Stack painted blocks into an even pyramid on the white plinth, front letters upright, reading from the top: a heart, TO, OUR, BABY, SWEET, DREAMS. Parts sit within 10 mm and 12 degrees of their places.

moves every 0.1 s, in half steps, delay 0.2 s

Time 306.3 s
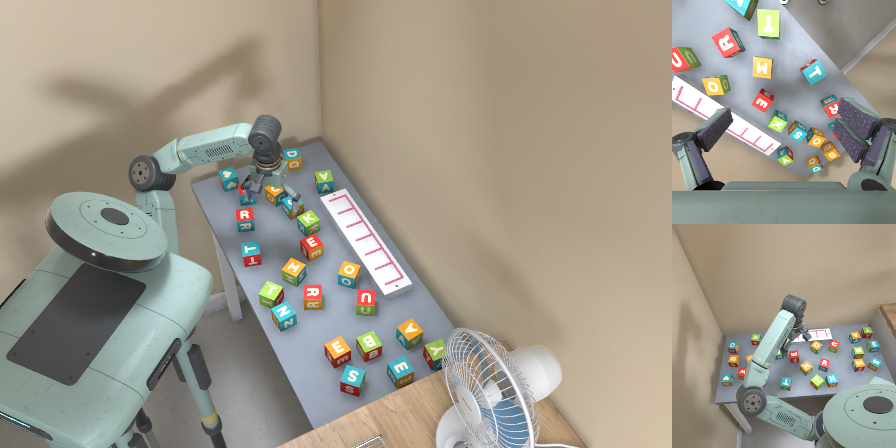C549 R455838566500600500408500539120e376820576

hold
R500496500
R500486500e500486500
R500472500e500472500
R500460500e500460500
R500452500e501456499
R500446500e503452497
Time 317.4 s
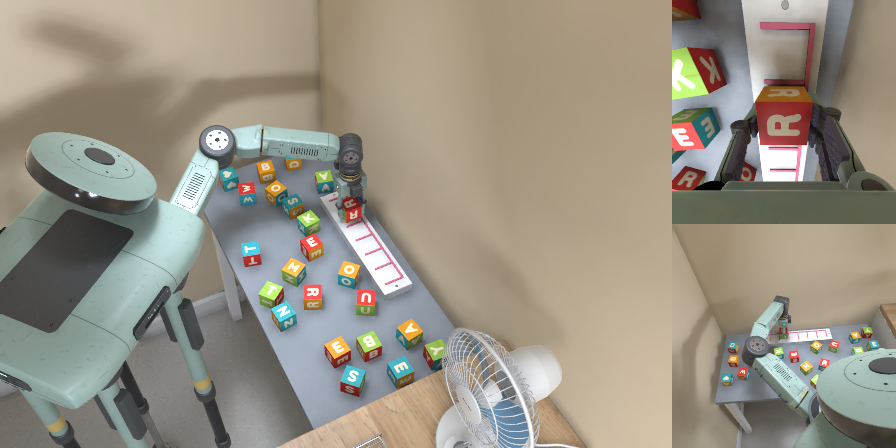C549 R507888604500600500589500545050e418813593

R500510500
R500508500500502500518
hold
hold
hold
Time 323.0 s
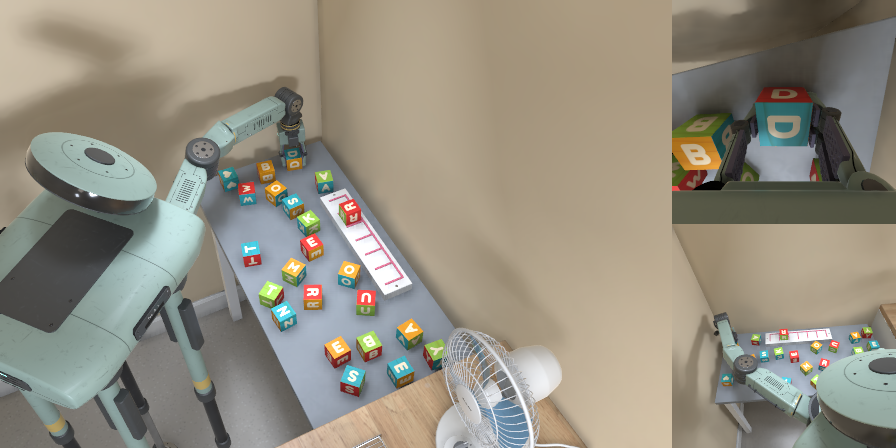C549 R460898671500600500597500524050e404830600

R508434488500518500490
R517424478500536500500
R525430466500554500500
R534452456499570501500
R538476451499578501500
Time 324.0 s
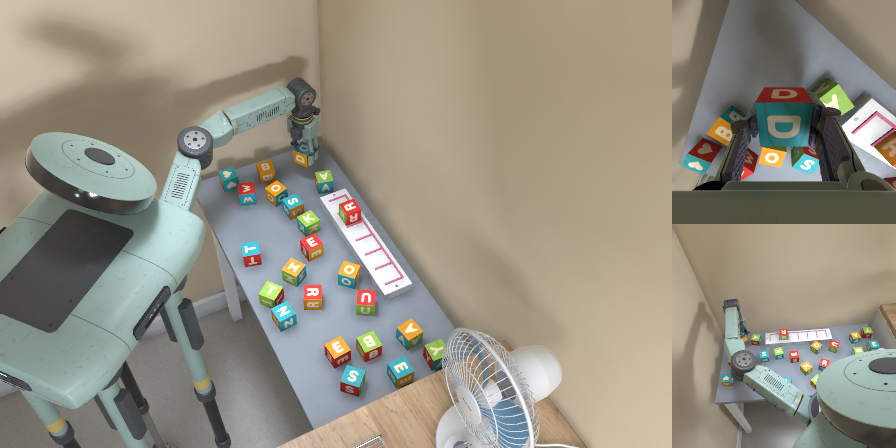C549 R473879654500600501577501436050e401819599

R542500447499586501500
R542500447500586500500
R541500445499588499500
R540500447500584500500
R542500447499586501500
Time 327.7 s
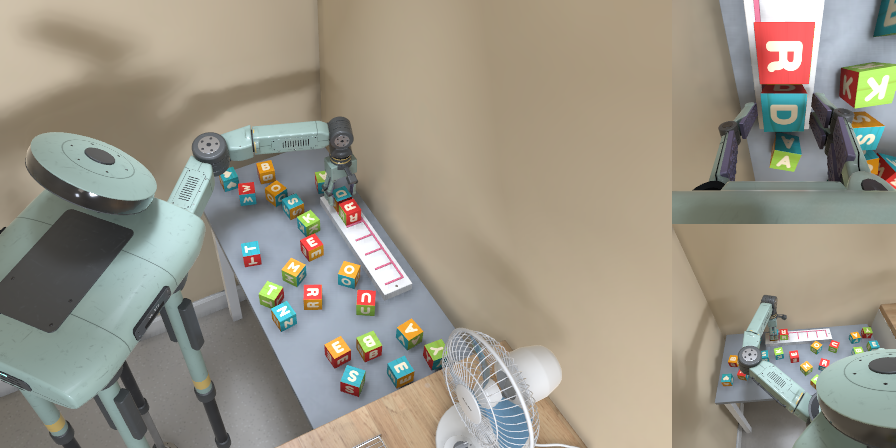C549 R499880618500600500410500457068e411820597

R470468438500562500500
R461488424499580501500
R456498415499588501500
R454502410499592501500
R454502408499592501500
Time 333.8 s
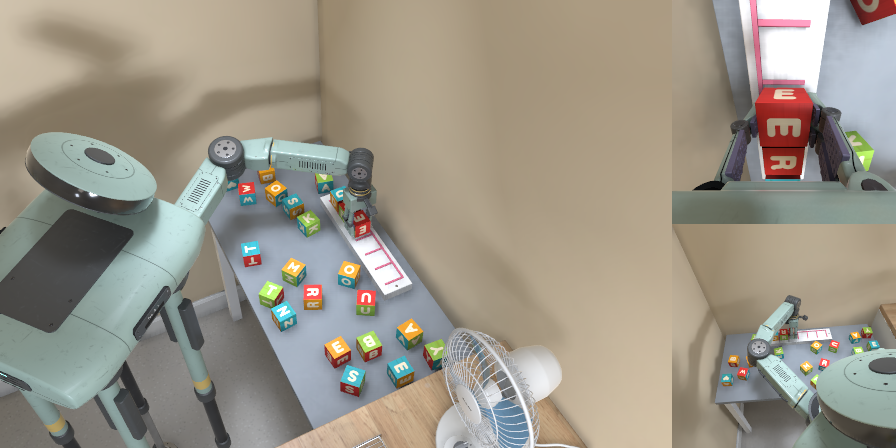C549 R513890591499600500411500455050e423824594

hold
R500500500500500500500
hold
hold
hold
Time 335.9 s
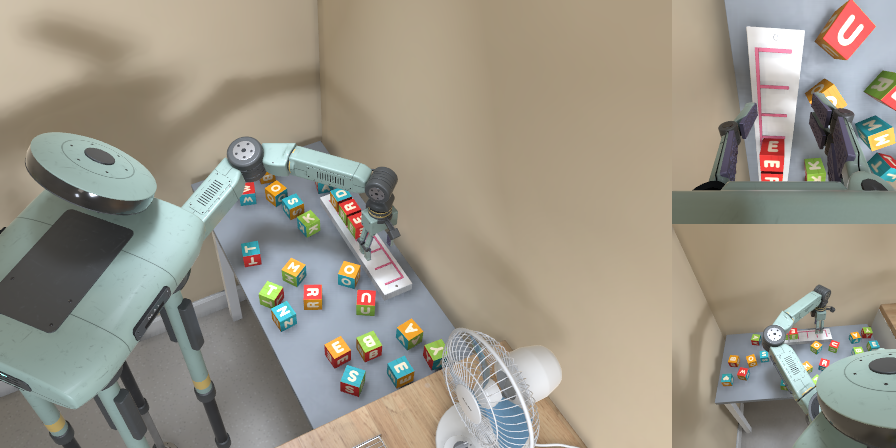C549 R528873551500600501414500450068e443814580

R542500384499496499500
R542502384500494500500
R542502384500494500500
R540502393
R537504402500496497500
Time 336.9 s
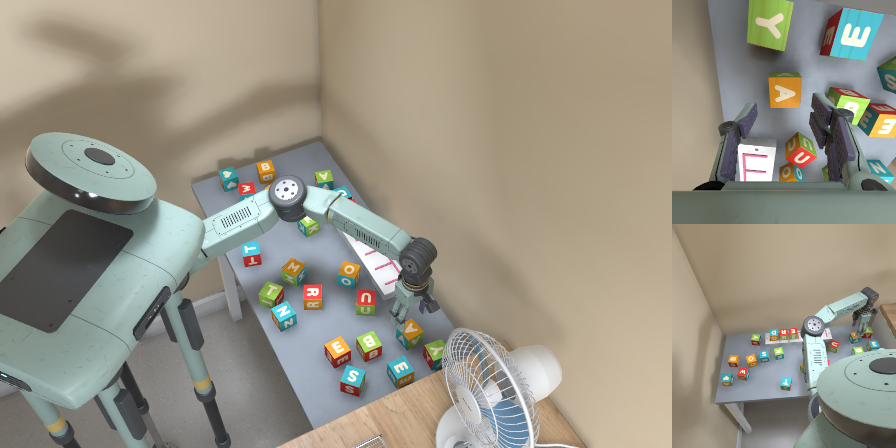C549 R545880501500600501417500444068e469819549

R500516500
hold
hold
hold
R500510500500498500500
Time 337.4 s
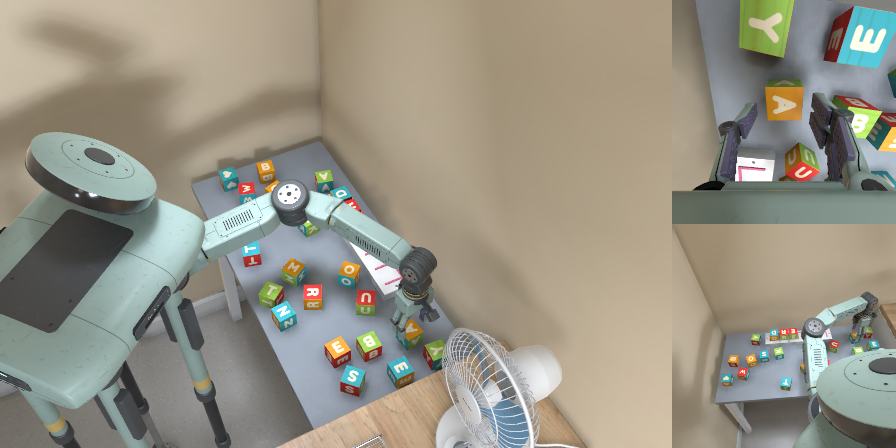C549 R545885501500600500417500444068e469821550

R500522500499496501500
R499536501
R499544501
R499548501
R500540500
R501528499
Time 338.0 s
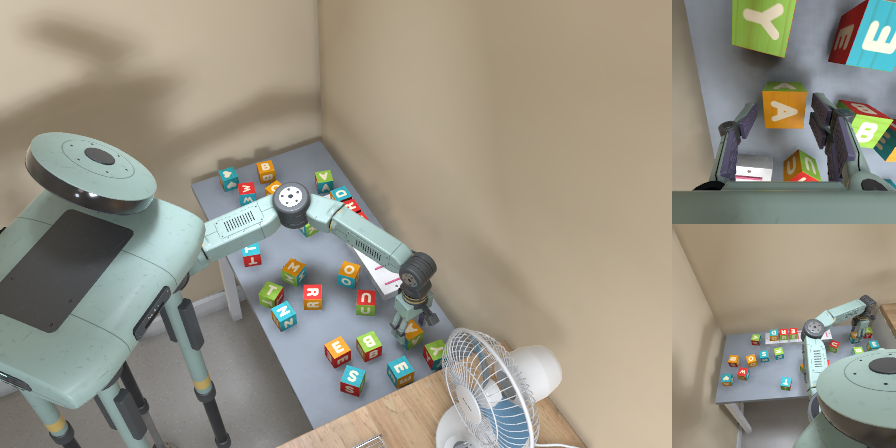C549 R545893501499600500418499443068e470825550

R500516500500500500474
hold
hold
R500500500
hold
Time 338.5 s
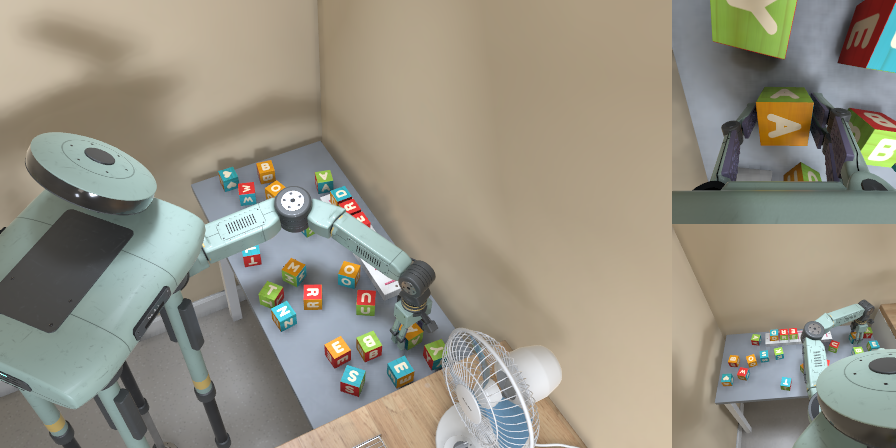C549 R545898501499600500418499443056e470828550

hold
hold
hold
hold
R500492500
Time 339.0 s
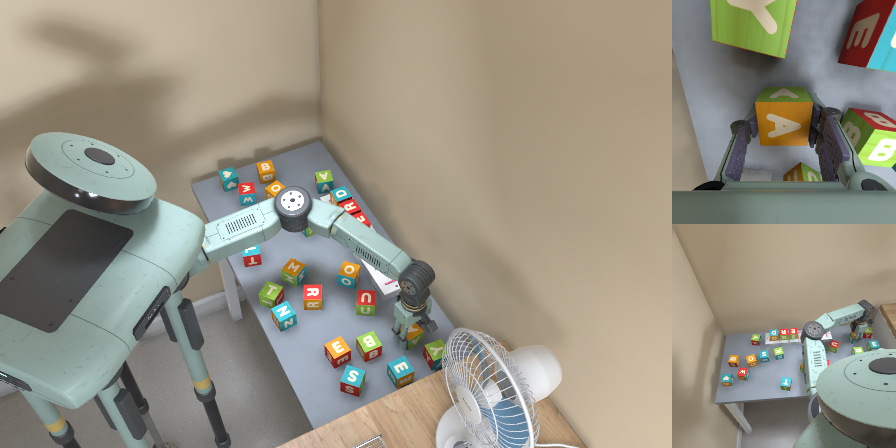C549 R545898501499600500418499443050e470827550

R500482503
R498458511
R491438525
R483434549500502500500
R474448574500504500500
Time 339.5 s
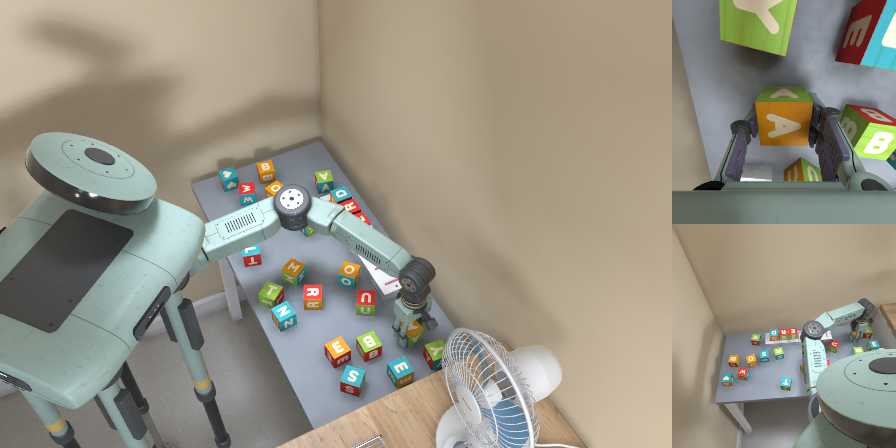C549 R545892503500600500418500443050e468823552

R467470597500506500500
R462488608500506500500
R461498613499506501500
R461500618499506501500
R460500617500506503500
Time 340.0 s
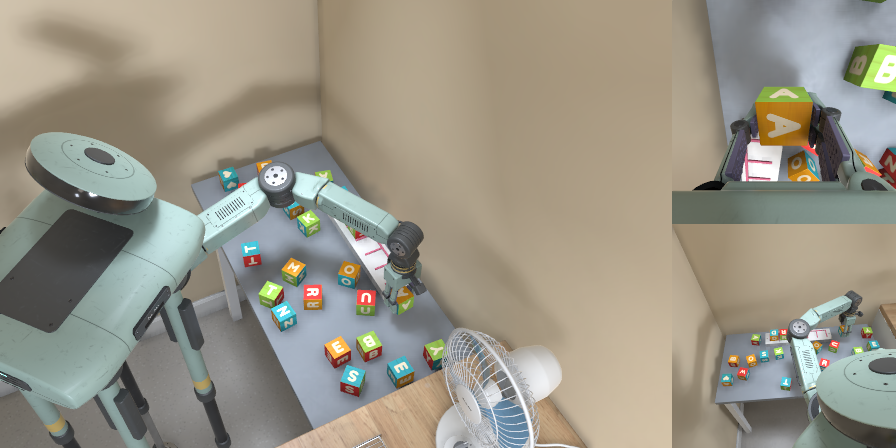C549 R537883525501600500416501446050e455819570

R459500614501506501500
R460500617501506501500
R461502615500506500500
R463502610500506500500
R466500601500506500500
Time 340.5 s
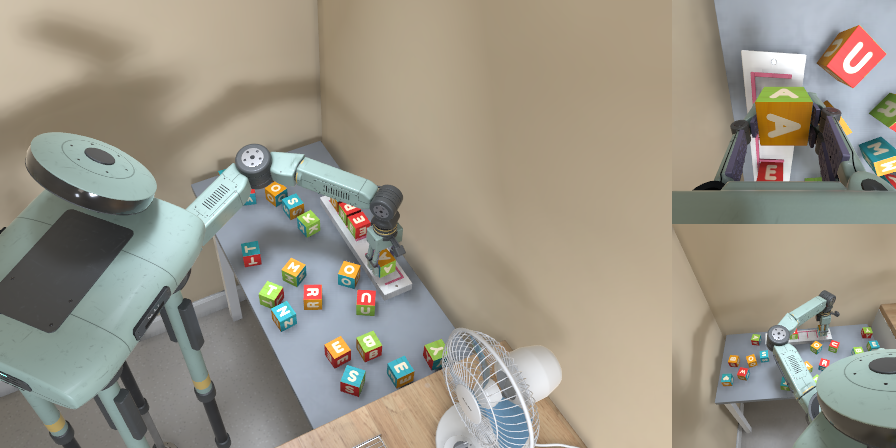C549 R527883556500600500413500451050e439819584

R473500578501504501500
R480502555501502501500
R489510530
R495518512
R499518504
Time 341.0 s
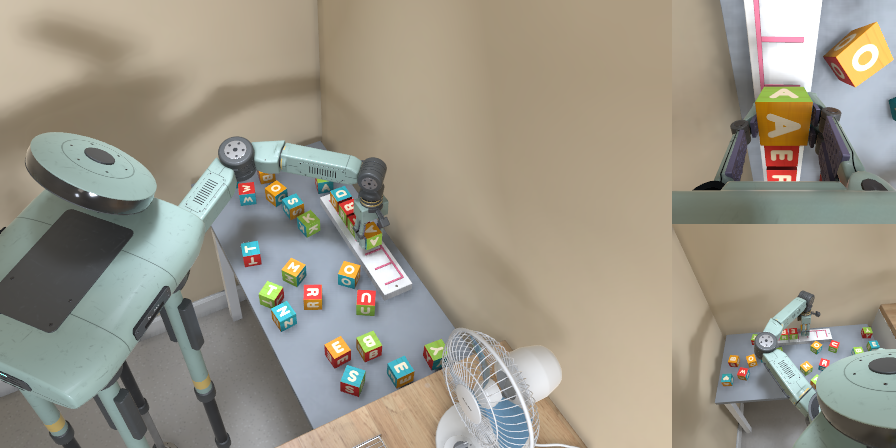C549 R520883577500600499411500455050e430820590

R500512500
hold
hold
hold
R501506501500502500500
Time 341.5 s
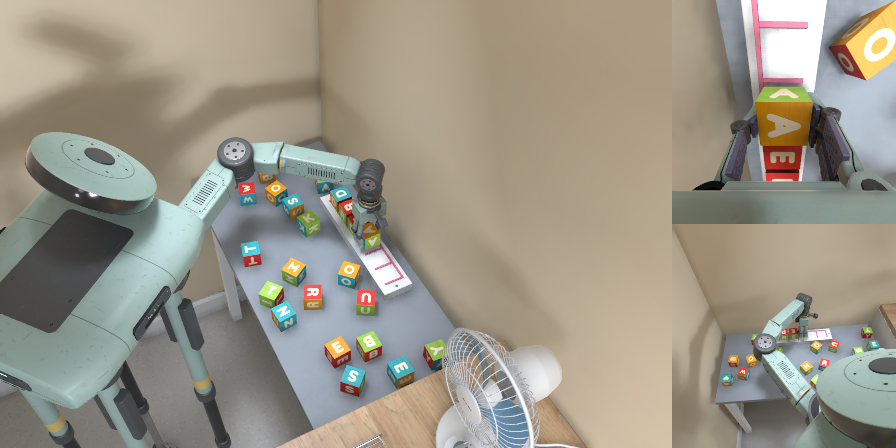C549 R519887578500600500411500455050e430822590

R503512500501504499500
R503516500
R500514500
R500512500
R500506500500500500518
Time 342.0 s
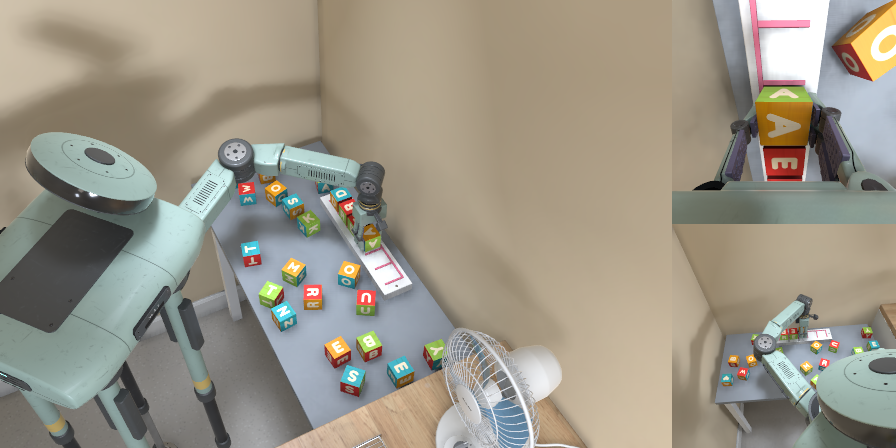C549 R520889578500600500410500456050e430823590

R500502500
hold
hold
hold
hold
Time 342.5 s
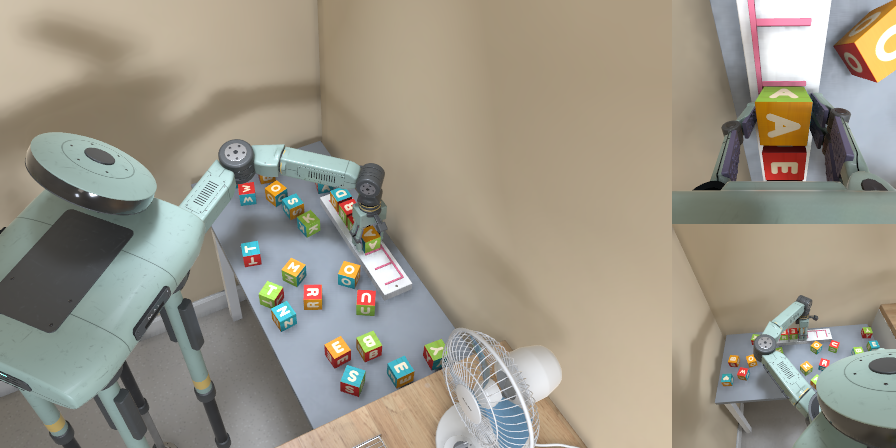C549 R520890578500600500410500456068e430823590

hold
R500494500
R500482500
R500456500
R496432499500498500500
R487418494500496500500
R471424487499492501500
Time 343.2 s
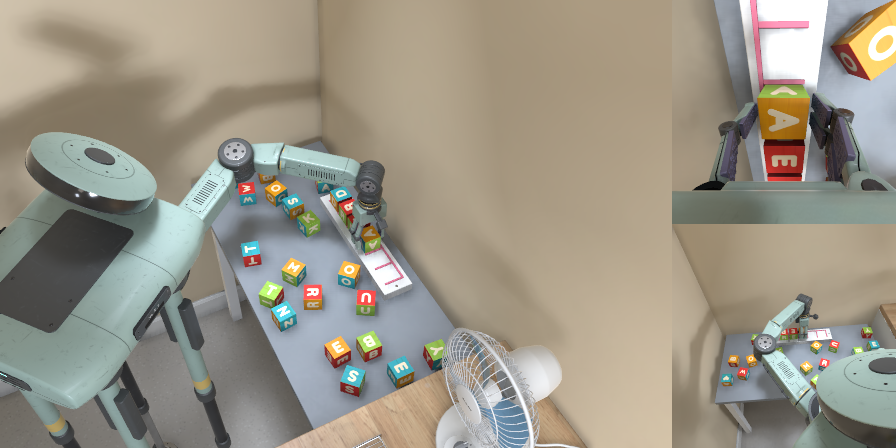C549 R520884578500600500410501456068e430819590

R445446475499484501500
R420470463500474500500
R401488454500468500500
R392496449499466501500
R385502445499464501500e412498520
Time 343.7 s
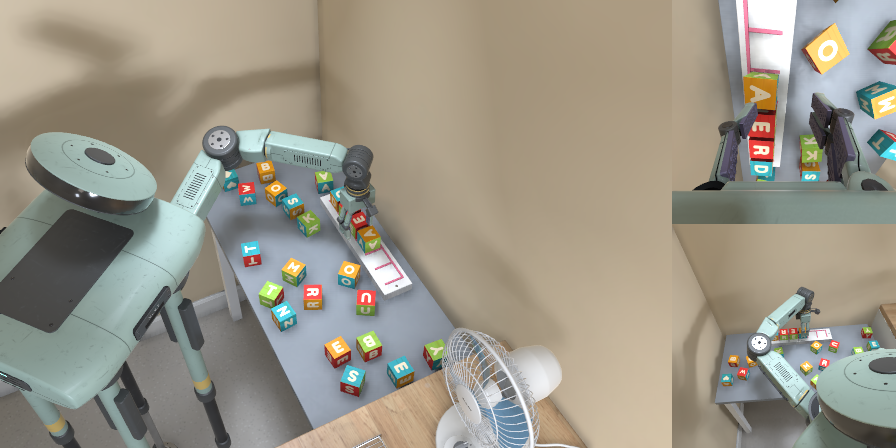C549 R506870572501600501418501443068e415810593

R387504447499464501500e413510519
R388508448497466500500
R395516452497468503500
R419538462497474503500
R443558473499482501500
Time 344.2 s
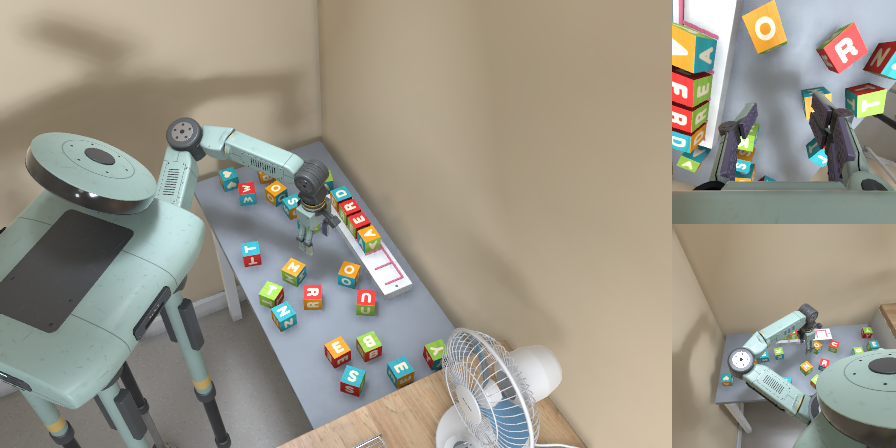C549 R477870558502600501439502421068e392808596

R468562485499490501500
R484554491
R496534496
R500514500
R501504501
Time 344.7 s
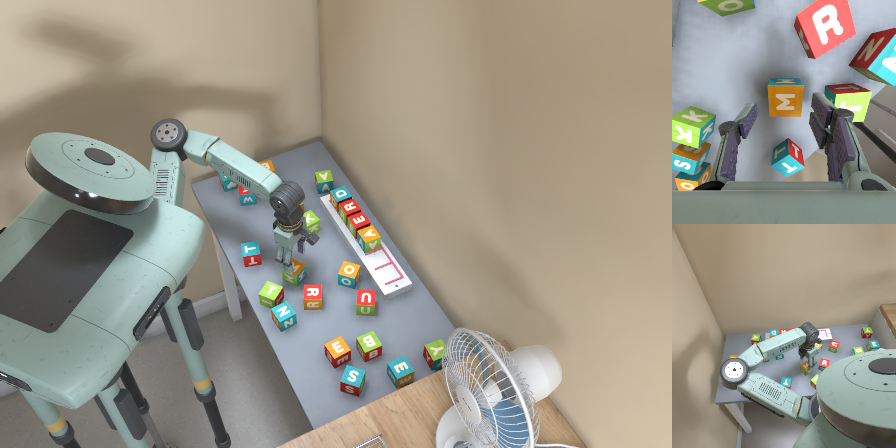C549 R466884553500600500449500414068e388812597

hold
hold
hold
R500510500500498500500
R500522500
R499536499
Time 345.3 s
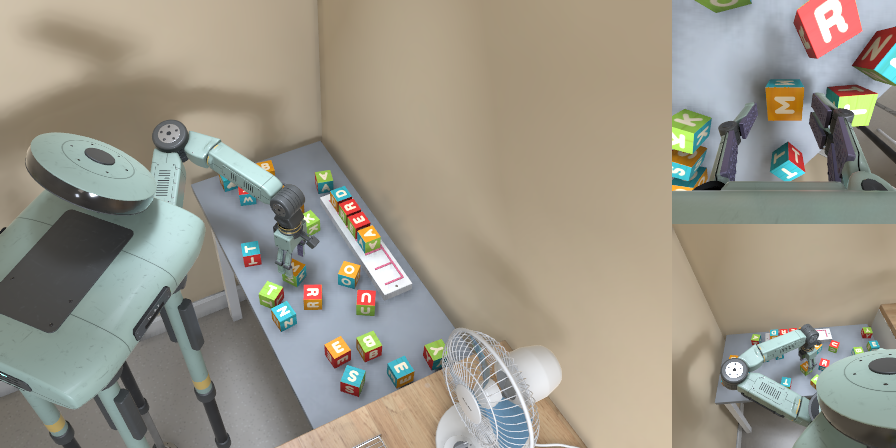C549 R466885553500600500449500414068e388812598

R499544499
R500544500
R500540500
R500528500
R500516500499500499474
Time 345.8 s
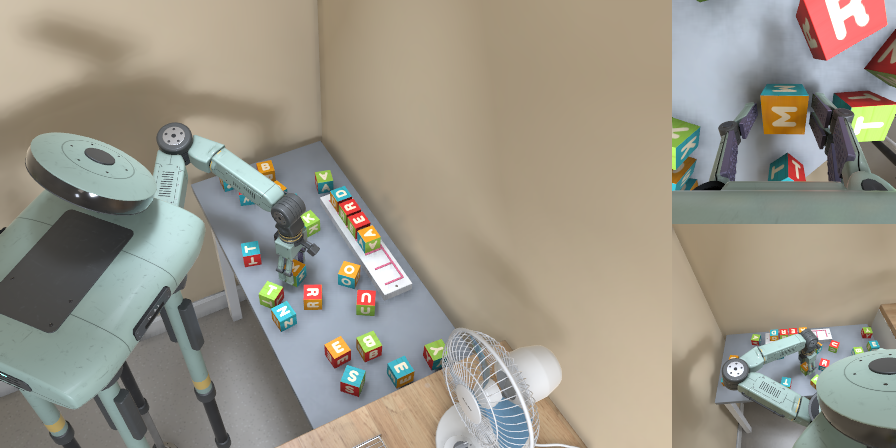C549 R466895553500600500450500414068e390817599

R500506500
hold
hold
hold
hold
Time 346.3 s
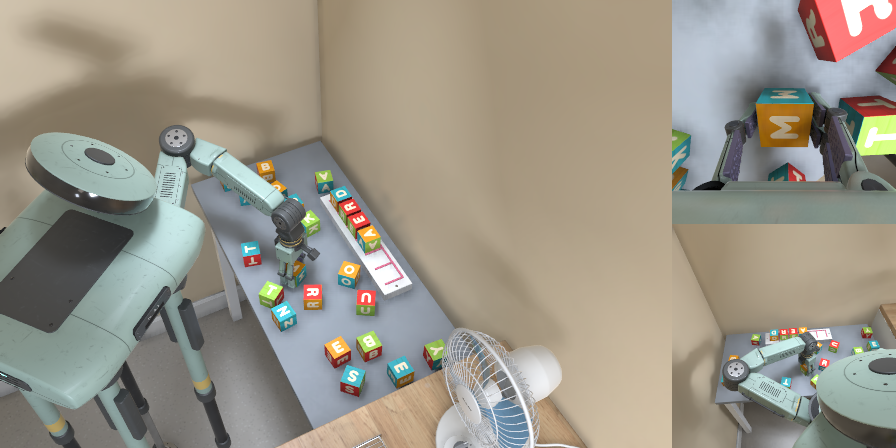C549 R466898553501600500450500414051e390818599

hold
hold
hold
R500492500
R501480501500498500500
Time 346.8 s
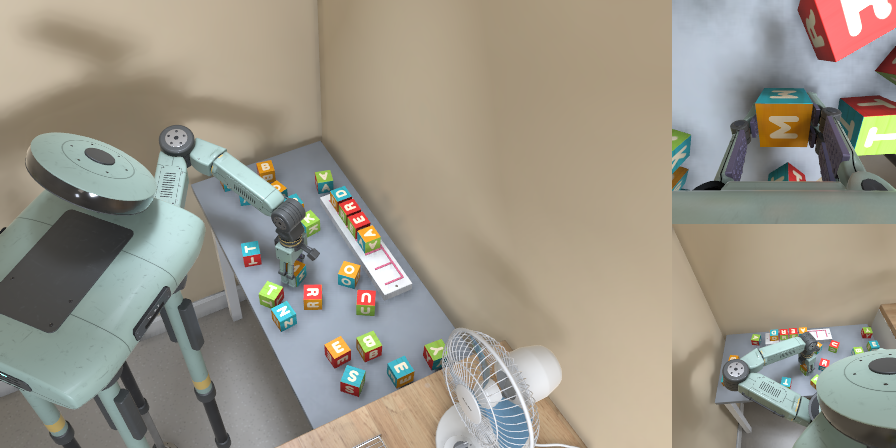C549 R466898553501600500450500414050e390818599

R509454502500490500500
R519430503500478500490
R533412505499460501500
R549406509499442501500e533470490
R563420514500424500500e549486493
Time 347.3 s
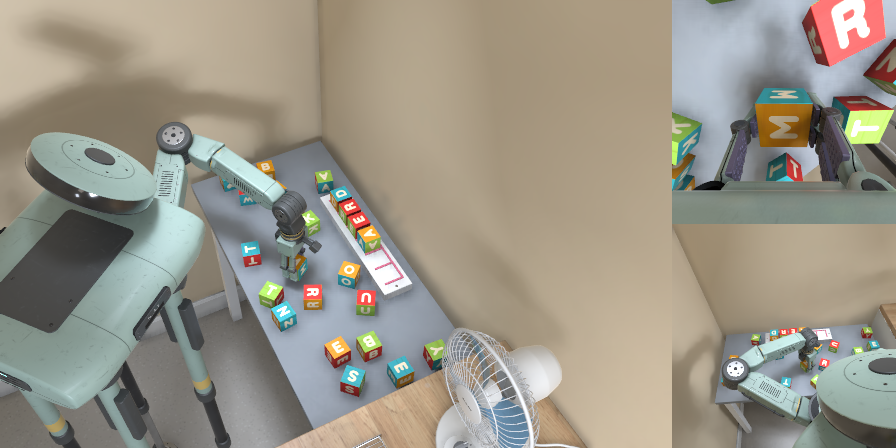C549 R469887554501600500460500409050e391811597

R570448515500416500500e559488491
R576472514500410500500e568504494
R574490513501410501500e566504492
R573500514500410500500e562492485
R575500516501408499500e559488483
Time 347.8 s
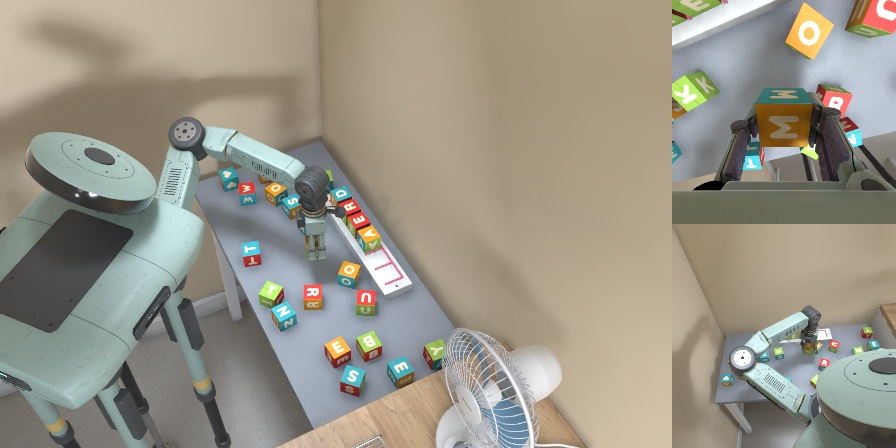C549 R486871557500600499530499405050e406809595

R575500516501408499500e560512487
R575500516501408499500e562516485
R573500514501410499500
R574500513501410499500
R573500514501412499500
